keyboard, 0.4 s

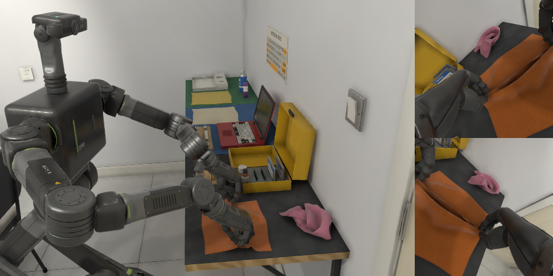R 48 683 789, 1 100 1, 98 -1 18, 0, tips 16 45 121, 23 57 125, 6 55 124, -11 43 56, -22 42 51. L 40 683 1000, 2 100 -1, -100 2 3, 0, tips 16 -47 121, 23 -58 125, 6 -55 123, -10 -43 56, -22 -41 51. Base. Camera 713, -2 41 91, 100 5 0

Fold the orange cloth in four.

R> a27 r49 w7 i1 e9 index 0 -1 0 L> d5 r49 w3 k1 e8 j1 thumb -1 -2 0 index 0 1 -1 middle 0 2 0
